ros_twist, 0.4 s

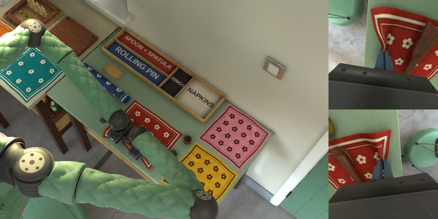R 450 -421 13, 0 0 -100, -97 26 0, 7. L 481 -305 13, 0 0 -100, 97 -26 0, 2. Base. Camera -161 -813 1809, 43 19 -88, 42 -91 0

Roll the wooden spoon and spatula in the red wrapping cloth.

right_twist: {linear: {x: 0.002, y: -0.001, z: 0.011}, angular: {x: -0.01, y: 0.00, z: 0.00}}
right_gripper: {position: 0.006}
left_twist: {linear: {x: 0.005, y: -0.001, z: 0.008}, angular: {x: 0.00, y: 0.00, z: 0.00}}
left_gripper: {position: 0.000}
cmd_vel: {linear: {x: 0.000, y: 0.000}, angular: {z: 0.000}}
